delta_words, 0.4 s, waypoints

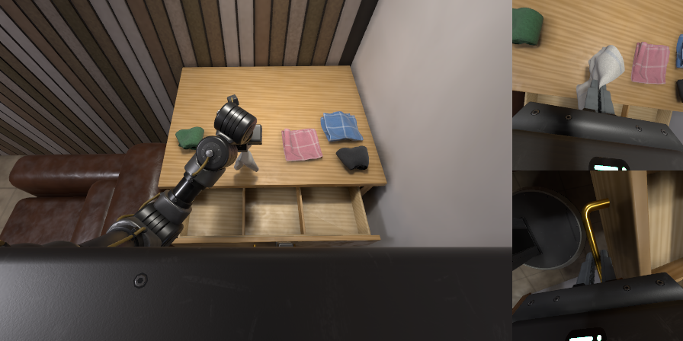R 73 837 106, -14 95 28, 1 -28 96, 12. L -35 581 411, 5 91 41, 100 -4 -3, 2. Base. Head 0 62. Camera 1577, 0 88 47, 100 0 0

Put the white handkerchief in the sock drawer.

R left 3 down 1 near 15 tipnear 2 cw 1 tipleft 1 close 11 L right 0 close 2 B500500501 E500497
